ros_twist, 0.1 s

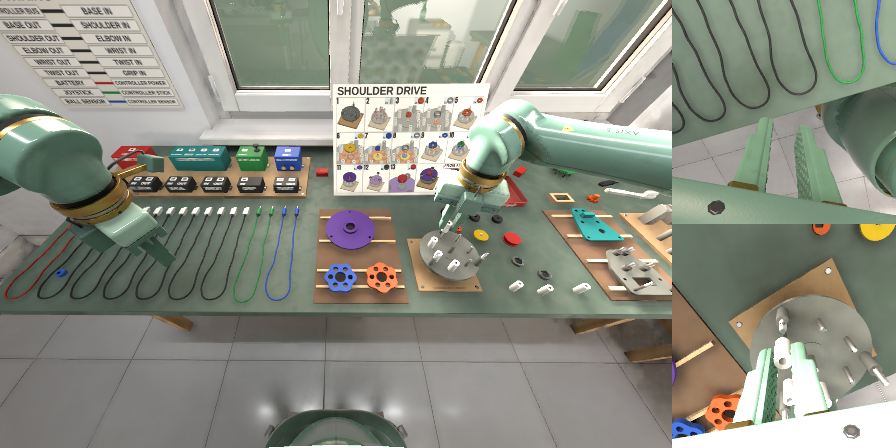R 523 -249 110, -1 0 -100, -32 -95 0, 13. L 416 304 158, 0 0 -100, -52 -85 0, 20. Base. Head 0 51. Camera 213 0 494, 63 0 -78, 0 -100 0

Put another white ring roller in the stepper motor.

right_twist: {linear: {x: -0.002, y: -0.006, z: -0.023}, angular: {x: 0.00, y: 0.00, z: 0.00}}
right_gripper: {position: 0.011}
left_twist: {linear: {x: 0.000, y: 0.000, z: 0.000}, angular: {x: 0.00, y: 0.00, z: 0.00}}
left_gripper: {position: 0.020}
cmd_vel: {linear: {x: 0.000, y: 0.000}, angular: {z: 0.00}}
head: {pan: 0.00, tilt: 0.00}
